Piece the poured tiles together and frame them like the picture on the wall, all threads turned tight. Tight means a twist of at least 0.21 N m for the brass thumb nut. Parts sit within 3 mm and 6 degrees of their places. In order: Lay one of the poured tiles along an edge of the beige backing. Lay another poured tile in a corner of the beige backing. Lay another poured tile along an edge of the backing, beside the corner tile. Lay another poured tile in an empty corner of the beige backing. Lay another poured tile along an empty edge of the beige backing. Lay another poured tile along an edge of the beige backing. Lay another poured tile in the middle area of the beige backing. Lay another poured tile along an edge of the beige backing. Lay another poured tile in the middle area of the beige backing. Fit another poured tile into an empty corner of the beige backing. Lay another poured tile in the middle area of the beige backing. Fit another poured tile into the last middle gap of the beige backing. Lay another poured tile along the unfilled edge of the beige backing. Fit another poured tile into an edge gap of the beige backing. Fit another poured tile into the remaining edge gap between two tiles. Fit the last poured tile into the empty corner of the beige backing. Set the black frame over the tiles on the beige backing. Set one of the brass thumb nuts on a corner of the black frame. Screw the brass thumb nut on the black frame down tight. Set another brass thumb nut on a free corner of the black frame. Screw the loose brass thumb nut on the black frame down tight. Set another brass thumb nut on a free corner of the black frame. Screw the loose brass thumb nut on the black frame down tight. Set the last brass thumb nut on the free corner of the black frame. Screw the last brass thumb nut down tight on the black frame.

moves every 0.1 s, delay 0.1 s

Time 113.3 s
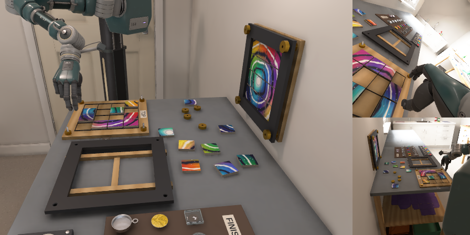C527 R418592453501600491509491401063t515508624i523585625m506585625r490541566l479539559e352517532

R485499446502504500500
R484498446502505500500
R484498446502505501500
R485499447502505501500
R485500448502505500500
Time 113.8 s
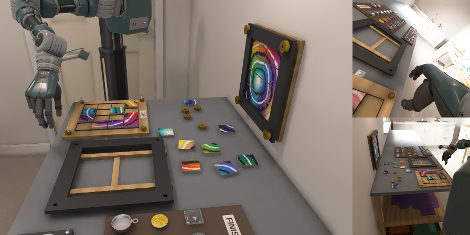C527 R411592426500600496501496400063t515508624i523585625m506585625r490541566l479539560e363523521

R485500452502505500500
R488505463502505500500
R492510475501504501500
R496508488500503501500e522506490
hold
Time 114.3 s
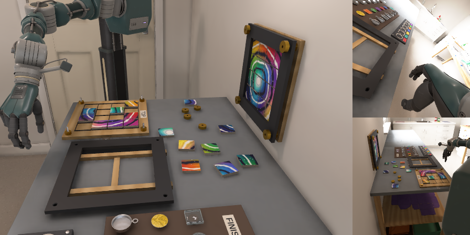C527 R406595406500600500494500400063t515508624i523585625m506585625r490541566l479539560e380531510

hold
hold
hold
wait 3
R500498503
hold
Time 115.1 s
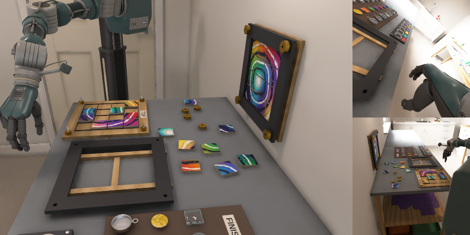C527 R406595405500600500493500400063t515508624i523585625m506585625r490541566l479539560e382531509

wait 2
B502500504
B509499514
R501499502 B518498531
B528498548
B536498562
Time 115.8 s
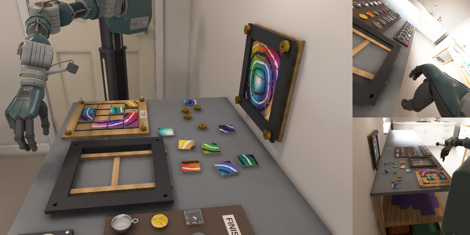C527 R415594403500600500496500400063t515508624i523585625m506585625r490541566l479539560e388530505

B543498570
R502499502 B546497575
B546498577
B543498574
B539498567
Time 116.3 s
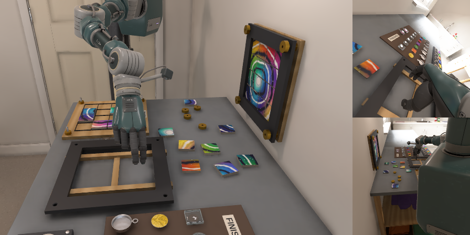C527 R487595393500600500521500402063t515508624i523585625m506585625r490541566l479539560e435531486

B533498556
B525499542
B515499526
hold
hold
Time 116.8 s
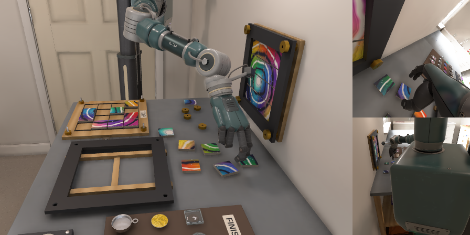C527 R541595398499600500538500407063t515508624i523585625m506585625r490541566l479539560e472530480

hold
hold
hold
hold
hold
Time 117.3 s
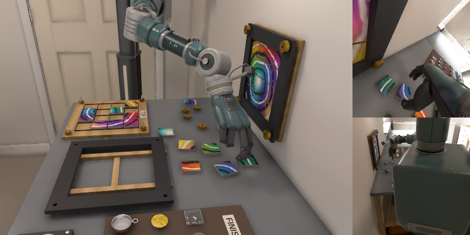C527 R540595398500600500538500407063t515508624i523585625m506585625r490541566l479539560e473531480

hold
R490504499500501500500
R484510496
R485516497500501500500
R493518500
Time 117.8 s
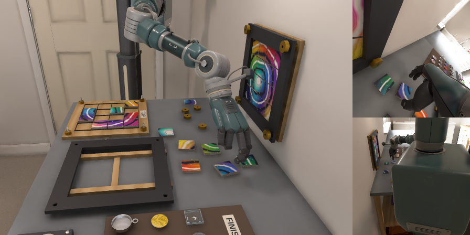C527 R538597397499600500537500407063t515508624i523585625m506585625r490541566l479539560e472531480

R499521502
R500522502
R500518502
R499511503
R499504503
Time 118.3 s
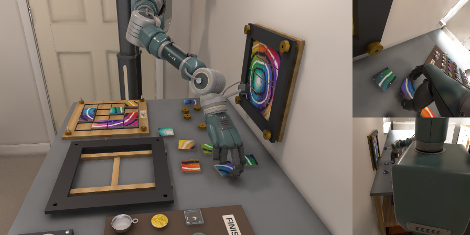C527 R536608396500600500537500407063t515508624i523585625m506585625r490541566l479539560e475534480

R499501503
hold
Rt500504500i500497500m500497500
Rt500510500i500491500m500492500
Rt500503500i500499500m500499500
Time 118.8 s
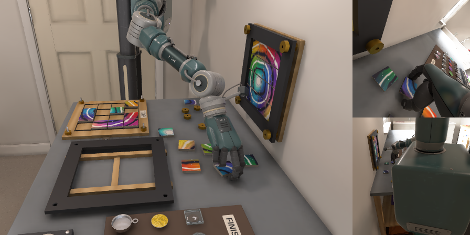C527 R536608396500600500537500407062t515508624i523585625m506585625r490541566l479539560e475535480

Rt500509500i500498500m500497500r500500499l500500499
Rt501516498i500495499m500494499r500500497l500500497
Rt501520498i500491499m500492499
Rt501518498i500492500m500492499r500500497l501500497
Rt501516498i499492500m500492499r500500497l501501498
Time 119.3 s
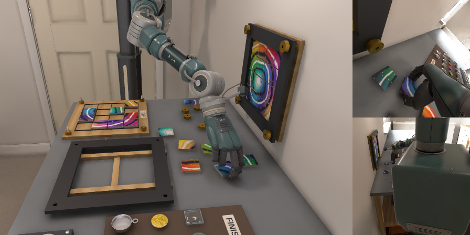C527 R536608396500600500537500407045t515518624i523578625m506578625r490541564l479539557e476535480

Ri499491499l501501498
Rt501517497i499491499m500491499r500500497l500500498
Rl500500498
Rm500492498r499500497l500500498
R499495503500502500500
R499484503500506500500t501515497i500493499m500493498r500501498l500501498
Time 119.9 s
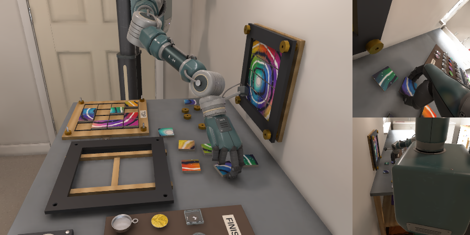C527 R536608396500600500537500407043t515518624i523576625m506577625r490541559l479540553e476535480

R495470506501511500500r500501498
R487461512501516500500t501514498m500494499l500501499
R477464520501519500500r500501499l500501499
R469475526501521500500
R463487530502521500500t501513498r500501499
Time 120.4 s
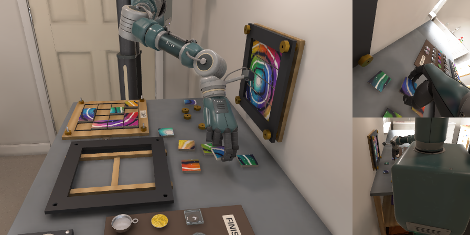C527 R532596400500600501517501401043t515518624i524577626m506577625r490541557l478541551e466529479

R461495532503521500500i499494499r499501499
R460499533503521500500t501512498
R460500534503521500500m500494499
R459500534502521500500e470491509
R459500534502521499500
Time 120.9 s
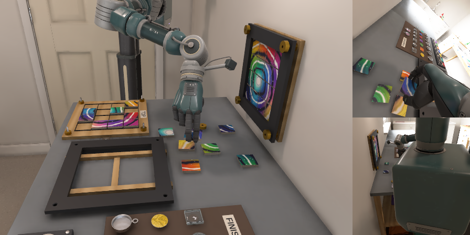C527 R512592414501600504480504402043t515518624i524577625m506577625r490543556l478542551e448521482

R460501534503521499500
R459501533503521499500
R460501533503521499500
R460501533503521499500
R460501534503520499500
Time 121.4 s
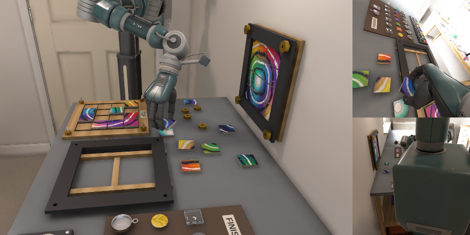C527 R492592430505600505447507416043t515518624i524577625m507577625r490543556l478542551e433516488

R459501534502520499500e475493517
R459500534502521499500e475495518
R460500533502521499500
R460500533502521499500
R460501533502521499500
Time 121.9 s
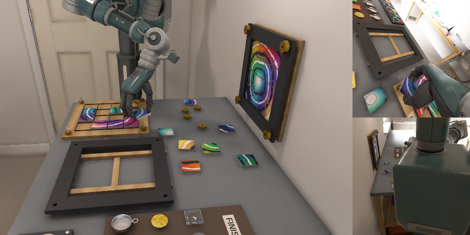C527 R472592446509599505421510440043t515518624i524577625m507577625r490543556l478542551e419512498

R462500532502521499500
R464500530502521498500e478495524
R470503525501521498500e483500519
R478509519501521498500e491504510
R488511511501516499500e497505502
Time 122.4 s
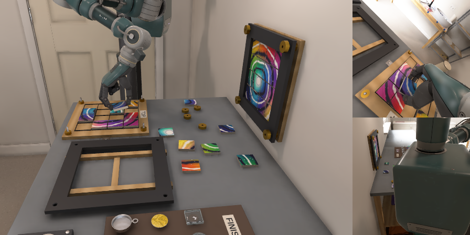C527 R453593460514599503405514473043t515518624i524577625m507577625r490543556l478542551e408508509

R496507505501508500500
hold
hold
hold
hold
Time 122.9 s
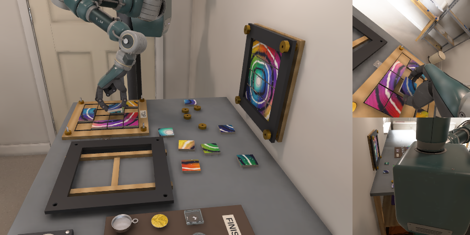C527 R450596463515599502402515487043t515518624i524577625m507577625r490543556l478542551e407509510

hold
R502500499
hold
hold
Rt502512498m499494498
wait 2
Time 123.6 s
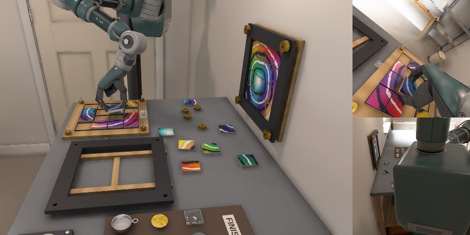C527 R450596463515599502402515487043t515518624i524577625m506577625r490543556l478542551e407509510

R500507500
R500514499500501500500t501514498
R500517499i500493499
R501513500t500514497
R501509501
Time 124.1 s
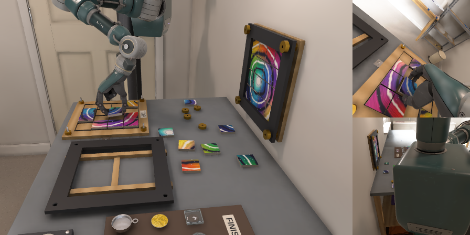C527 R450601462515599502402515487043t516518624i524577625m506577625r490543556l478542551e408511508

R501505501t500511498i499495499m500495499
Rt500503500i500498500m500498500
Rt500499500i500501500m500501500
R501500501t501499500i500501500m500501500
Rt501498500i500502500m500502500
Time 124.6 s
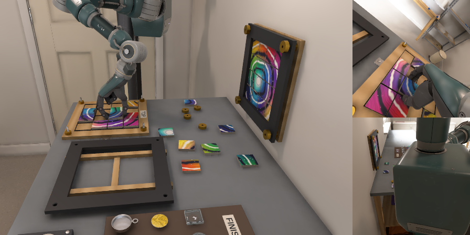C527 R450603462515599502402515488045t516517624i524577625m506577625r490543556l478542551e409511507

Rt500498500i500503500m500502500
Rt500495500i500505500m500505500r500499501l500499501
Rt499495500i500503500m500503500r501497503
Rt499497500r500498506l501498505
Rl501499504
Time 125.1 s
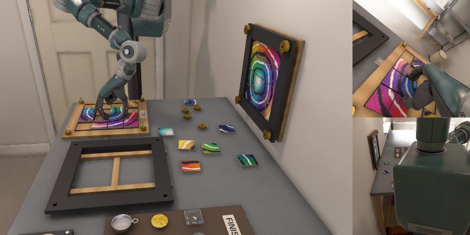C527 R450603462515599502402515487055t516512624i524582625m506582625r490541557l478541551e409511507

Rr500500503l501498504
Rr500500502l501498503
Rr500500502
Rr500500502l500500502
Rr500500502
Rr500500502
R501494500499498500500t499497500i500503500m500503500r500500502l500501501
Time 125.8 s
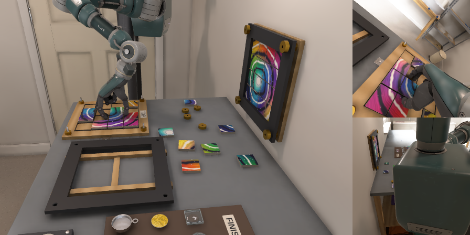C527 R450603462515599502402515487056t516511624i524582625m506582625r490540564l479538558e409511507

R501484500499495501500
R505476498500491501500e497495505
R512472494500486502500t500499500e499495502
R522477488500482502500
R530486482499480503500
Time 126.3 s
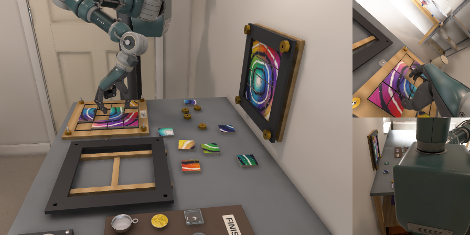C527 R451595461513599503404514476061t515509624i524585625m506585625r490540566l479539559e408509509

R535495478499480502500
R536499477499481502500
R536500478498481502500
R536499479498481502500e521509480
R536499479498480501500e521509482
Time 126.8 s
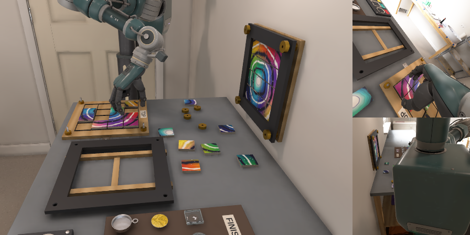C527 R468592451508600506417510445062t515509624i524585625m506585625r490540566l479539559e417510500

R536499478498480501500e521509483
R535499478498481501500e521508484
R535499478498481501500e521508485
R535499479498481501500e521508486
R535500479498480501500e521508487
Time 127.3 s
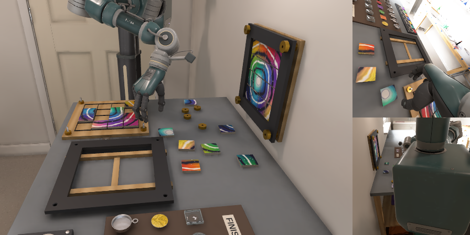C527 R485592440504600505440507420062t515509624i524585625m506585625r490540566l479539559e427514492

R535499479497481501500e520509488
R534499479497481501500
R533499480497481501500
R529499482498480500500
R523502486498480500500
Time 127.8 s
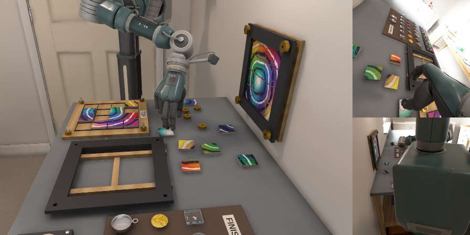C527 R503592429500600503470503405062t515508624i524585625m506585625r490540566l479539559e438518486

R516507491497481500500
R509509496497485500500
R503505499
hold
hold
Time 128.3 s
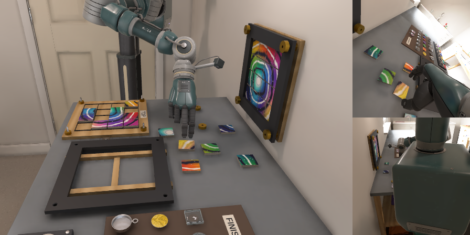C527 R511595424499600500497500400062t515508624i524585625m506585625r490540566l479539559e440518485

hold
hold
hold
R499499502
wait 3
R501512500501499500500
R502525499
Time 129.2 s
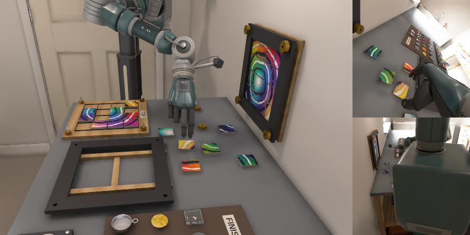C527 R510595424500600499497499400062t515508624i524585625m506585625r490540566l479539559e440518485

R502531499
R501526500
R500517501
R499510502
R499505502
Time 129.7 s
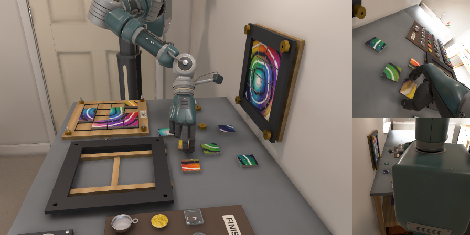C527 R511607423500600500498500400062t515508624i524585625m506585625r490540566l479539559e445520483

hold
hold
Rt500503500i500497500m500497500
Rt500508500i500492500m500492500
Rt500502500i500499500m500499500
Rt500508500i500497500m500496500r500500499l500500499
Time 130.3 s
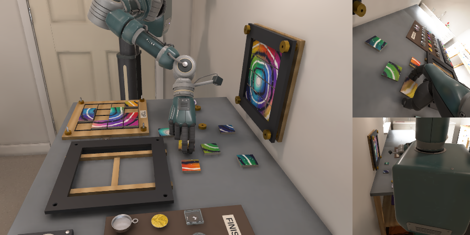C527 R511608424499600500497500400053t515512625i524580625m506581625r490540566l479539559e445521483

Rt501515498i499494499m500494499r500500497l501500497
Rt501519497i499491499m500491498
Rt501516497i499491499m500491498r500500497
Rt501515497i500490499m500491498r500500497l501500498
Rl501500498
Rr500500497l500500498
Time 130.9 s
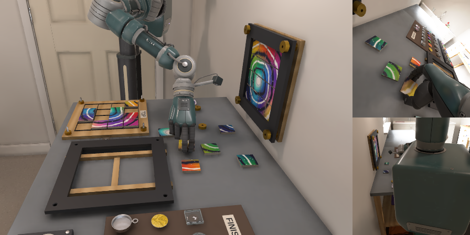C527 R511608424500600500497500400043t515519624i524577625m506577625r490540562l479539556e445521483

Rr500500497l500500498
hold
R500495501500498499500m500492499r500501498l500501498
R500488501499494499500
R499484502498489500500
R498485503498484500500i499492499r500501498l500501499
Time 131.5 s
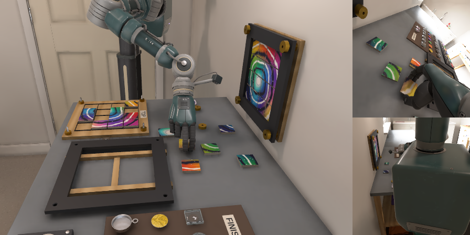C527 R511607423500600500501500400043t515519624i524577625m506577625r490540558l479540552e444520484

R498488503498481500500
R498488503498480500500e485494507
R497488504498480500500r499502499l500501499e486494507
R495486504498480499500e484495508
R494487506498480499500e486491508
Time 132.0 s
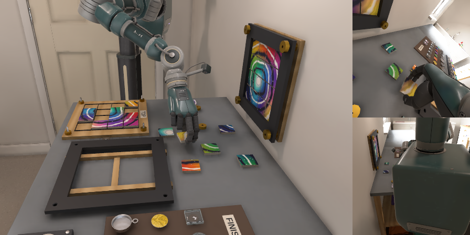C527 R510600424500600497531497405043t515519624i524577625m506577625r490542556l478541551e436516487

R494487507498480499500e487491508
R493489508499480499500
R492489508499480499500
R491491509499480499500
R491492510498480499500
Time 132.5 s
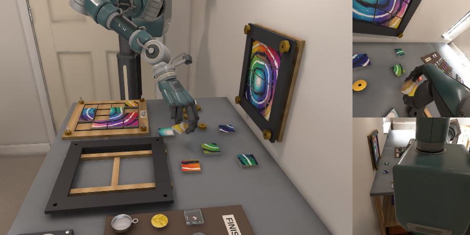C527 R507595427504600496562494422043t515519624i524577625m506577625r490543556l478542551e429511491

R490494510498480499500
R489496510498479499500
R490498511499479499500
R491499510499479499500
R493499510499479498500
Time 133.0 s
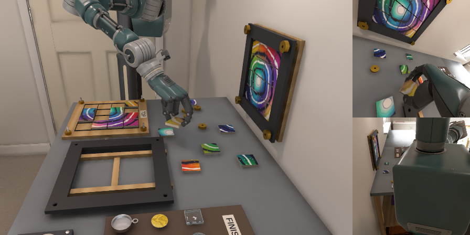C527 R502592431507600495585491448043t515519624i524577625m506577625r490543556l478542551e421514496

R493500509499479498500
R493500508499479499500
R493500507500480499500
R494499506500480499500
R495500506500480499500
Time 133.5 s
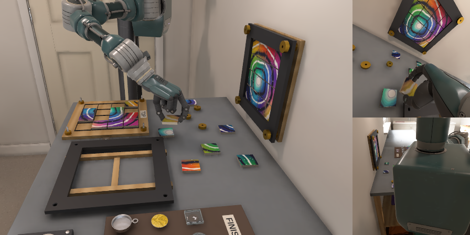C527 R498592435512599498597488481043t515519624i524577625m506577625r490543556l478542551e417527498

R495500506499479499500
R495500506500479499500
R497499504500484499500
R499499502500492499500
hold
